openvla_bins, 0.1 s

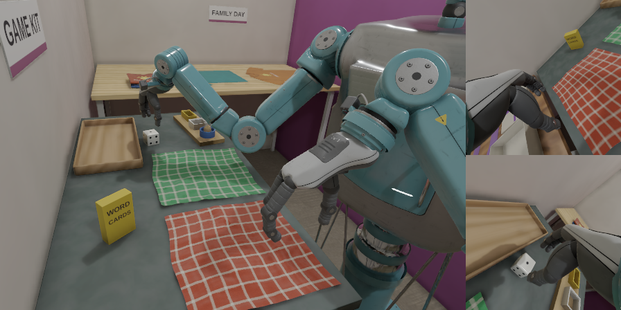R -259 -119 912, -9 86 51, -66 -43 62, 62, tips 15 8 125, 21 85 126, 4 85 125. L 94 95 407, -6 89 45, 94 -10 34, 70, tips 15 -5 125, 21 -89 126, 4 -89 125. Base. Camera 425, 7 -88 -46

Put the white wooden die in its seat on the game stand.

127 131 130 126 132 129 165 128 128 128 128 128 128 128 128 128 128 128 128 128 128 128 185 128 128 128 128 128 128 128 128 128 128 128 128
